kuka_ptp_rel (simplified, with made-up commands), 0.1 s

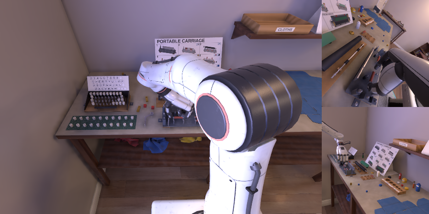R joints -22 13 108 -63 93 97, 538 51 53, 0 0 -100, 1 -100 0, 38, tips 21 25 176, 21 107 178, 9 62 100, -14 58 89, -30 56 80. Torso joints 409. Base. Camera 23 155 628, 71 -2 -71, -2 -100 0

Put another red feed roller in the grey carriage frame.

PTP_REL {A1 -0.11, A2 -0.40, A3 -0.42, A4 -0.28, A5 0.96, A6 -0.81}
GRIP(39.0)
